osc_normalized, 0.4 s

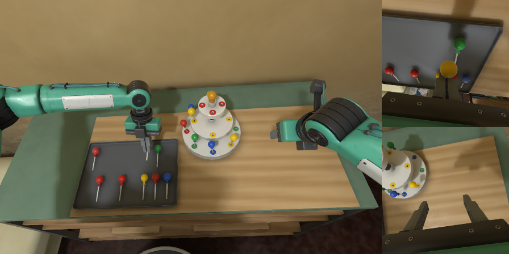R 612 -277 242, 41 15 -90, 33 -94 0, 70. L 524 148 94, -38 -7 -92, 23 -97 -2, 3. Base. Camera 246 -153 763, 51 22 -83, 31 -95 -7

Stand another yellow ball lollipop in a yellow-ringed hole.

[0.000, 0.000, 0.000, 0.000, 0.000, 0.000, -0.28, 0.019, -0.047, 0.012, 0.017, -0.056, -0.016, 0.99, 0.000, 0.000, 0.000]
